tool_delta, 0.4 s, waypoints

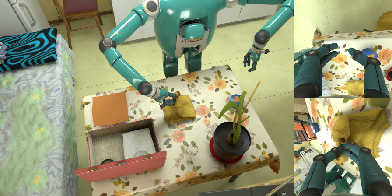R 91 1180 745, 66 74 11, -73 67 -14, 0, tips 0 -7 145, 12 5 147, -12 6 145. L 555 1145 949, 0 100 -2, 13 -2 -99, 26, tips 0 22 145, 12 -21 146, -12 -21 147. Base. Camera 1290, -4 84 55, 100 5 0

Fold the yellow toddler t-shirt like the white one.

R500535508496500500500t500529481i500476486m500479489 L499500500500500500499i500499500m500499500 B500500500
